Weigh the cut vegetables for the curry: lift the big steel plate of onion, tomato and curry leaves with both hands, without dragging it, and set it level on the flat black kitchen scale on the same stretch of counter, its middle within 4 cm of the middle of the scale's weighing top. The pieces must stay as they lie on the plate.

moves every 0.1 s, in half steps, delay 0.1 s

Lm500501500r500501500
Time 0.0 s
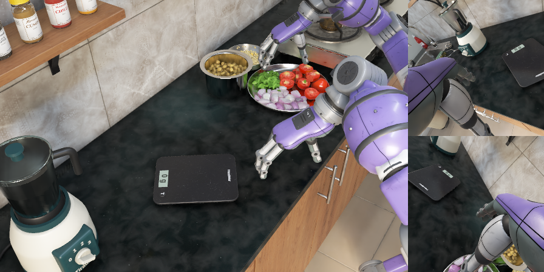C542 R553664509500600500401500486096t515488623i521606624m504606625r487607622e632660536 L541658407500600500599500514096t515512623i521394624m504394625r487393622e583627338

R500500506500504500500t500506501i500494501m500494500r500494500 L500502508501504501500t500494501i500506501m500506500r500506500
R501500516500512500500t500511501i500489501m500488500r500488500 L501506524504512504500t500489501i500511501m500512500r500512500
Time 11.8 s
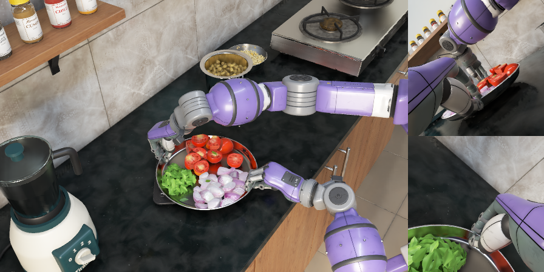C542 R468708464500600499412500548000t515542623i520553626m504554625r486554622e559671480 L528708437438571534562571466000t515458624i521447626m503446625r488445622e586709339

R499498501t500499500i501501500m498501500r500501500 L501498499t500501500i501499500m500499500r500499500
R499496501t500499499i500501499m499502499r500502499 L503496500t500501499i500498499m500498499r500498500
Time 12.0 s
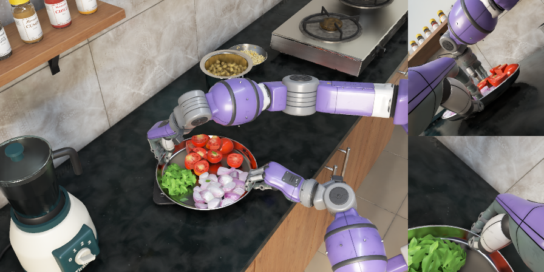C542 R467708464500600499412501547001t515539624i521555626m501555626r486556623e559671480 L528707437438571534562571466000t515460625i522445626m503445626r487444622e586709339

R499488501t500498499i500502499m499502499r500503499 L506490497t500502499i500498499m500498499r500497500
R496474501t500492500i500510500m500507500r500507500 L513478496t500508499i500493499m500492499r500493500
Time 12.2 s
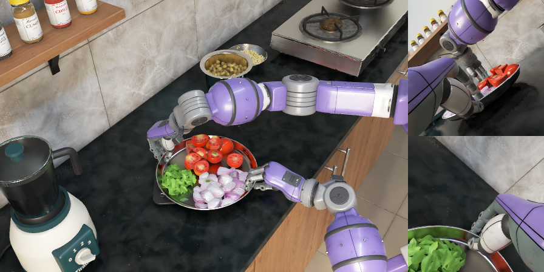C542 R467708464500600500412500548003t515538624i521555626m501557625r486557622e559670480 L528707437438571534562571466002t515461624i521444626m503444625r488443622e586709339

R493456501t500486501i500516499m502510500r501511500 L520462492t500513500i500489500m500488500r500491499
R493440501t500483501i500518499m501513500r500515500 L524446491t500516501i500486500m500485501r500486499e485472493
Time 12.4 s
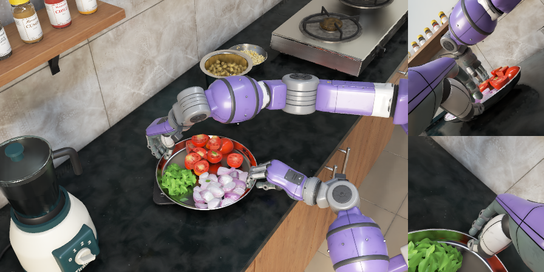C542 R467704464500600500412500548012t515534623i521561626m501561625r486561622e559669479 L530704436438571534562571466011t515465624i521440625m503439624r488439622e586708338

R494426503t500487501i500513500m502514501r501510500 L526430489m501491501r500490500
R494424503t500492500i500506500m502509500r501509500 L523428489
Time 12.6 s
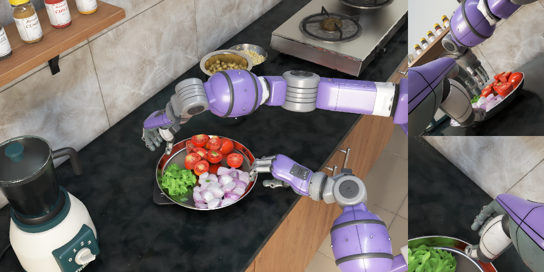C542 R466700464500600500412500548028t515525624i521571625m502567625r487568622e558666477 L532700435438570535562571466026t515473624i521433625m503432625r488433621e585706338

R496432501i500501501 L520434492
R497448500 L514448495
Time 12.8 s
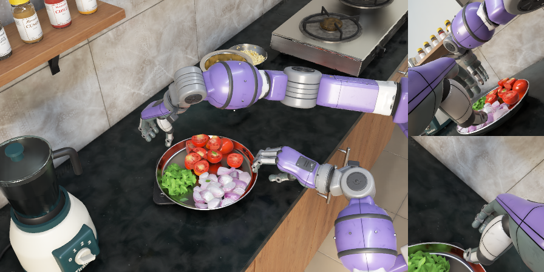C542 R465690465500600500412500548043t515518624i521576625m503576625r487575622e558661475 L535691434438570535562571466036t515478625i522428625m504428625r488427622e583702338

R500476500 L506474497
L501492499
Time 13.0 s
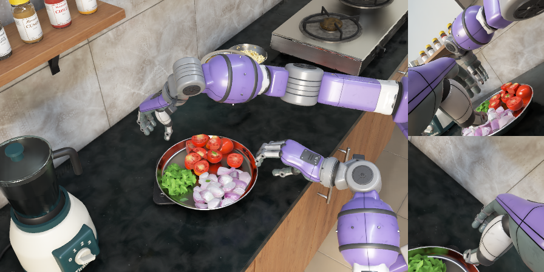C542 R465685465500600500412500548043t515518624i521576626m504576625r488577622e558657472 L536686433438571535562571466036t515479625i522428625m504428625r488427622e581699338

hold
L500500500
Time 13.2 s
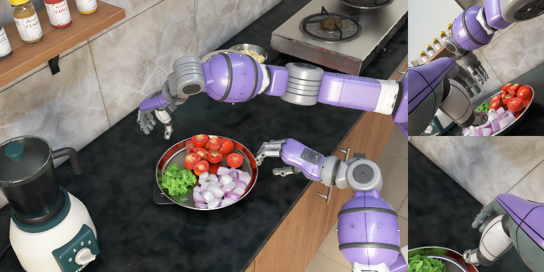C542 R465685465500600500412500548043t515518624i521576626m504576625r488577622e558656472 L536686433438571534562571466036t515479625i522428625m504428625r488427622e581699338

hold
hold
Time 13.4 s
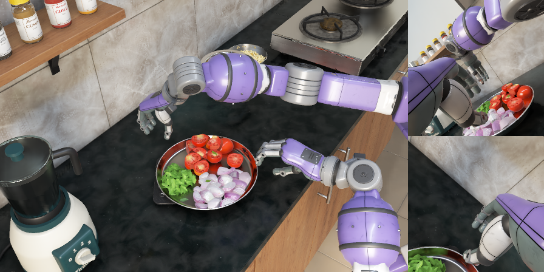C542 R465685465500600500412500548043t515518624i521576626m504576625r488577622e558656472 L536686433438571534562571466036t515479625i522428625m504428625r488427622e581699338

hold
hold
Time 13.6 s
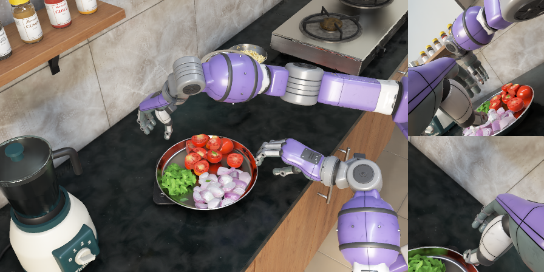C542 R465685465500600500412500548043t515518624i521576626m504576625r488577622e558656472 L536686433438571534562571466036t515479625i522428625m504428625r488427622e581699338

hold
hold
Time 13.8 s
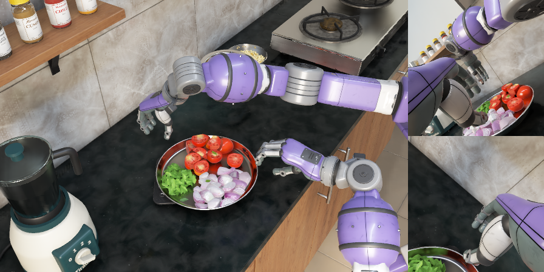C542 R465685465500600500412500548043t515518624i521576626m504576625r488577622e558656472 L536686433438571534562571466036t515479625i522428625m504428625r488427622e581699338

done
